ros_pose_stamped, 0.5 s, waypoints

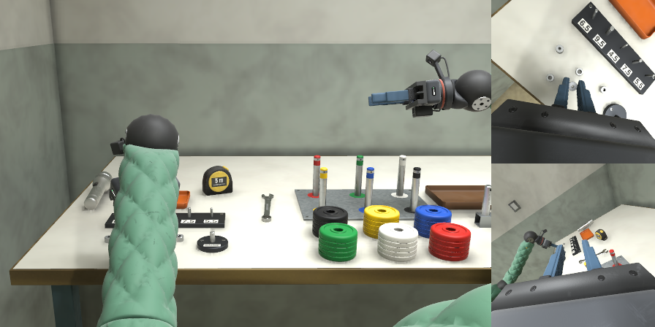R 759 -170 255, 67 73 -10, 69 -67 -28, 34. L 890 334 50, 47 -9 -88, -12 -99 4, 16. Camera 80 727 421, 75 -60 -27, -62 -78 0
right_pose: {position: {x: 0.7592, y: -0.1701, z: 0.2553}, orientation: {x: -0.714, y: -0.200, z: -0.569, w: 0.355}}
right_gripper: {position: 0.0339}
left_pose: {position: {x: 0.8903, y: 0.3341, z: 0.0497}, orientation: {x: 0.968, y: -0.052, z: 0.243, w: 0.032}}
left_gripper: {position: 0.0161}

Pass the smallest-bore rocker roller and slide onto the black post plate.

right_pose: {position: {x: 0.8248, y: -0.0690, z: 0.2853}, orientation: {x: -0.772, y: -0.064, z: -0.359, w: 0.522}}
left_pose: {position: {x: 0.8942, y: 0.2769, z: 0.1783}, orientation: {x: 0.866, y: -0.122, z: 0.418, w: 0.247}}
left_gripper: {position: 0.0089}
